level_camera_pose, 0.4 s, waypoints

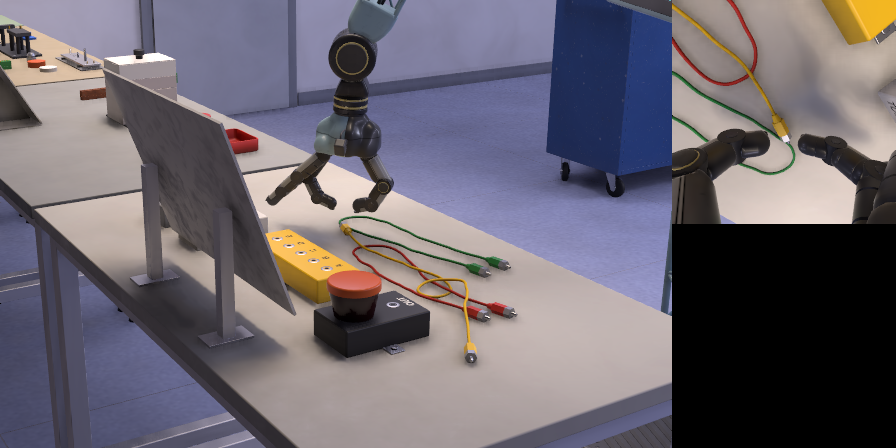R 16 597 1823, -5 100 1, -97 -5 22, 28, tips 0 -27 158, 30 125 157, 0 25 160, -30 122 159. Camera 647, 0 33 95, 100 0 0
R504649706495600501403495522028t500500500i500500500m500500500r500500500

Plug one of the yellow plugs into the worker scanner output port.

R504654708494600499403494476028m500501500r500503498
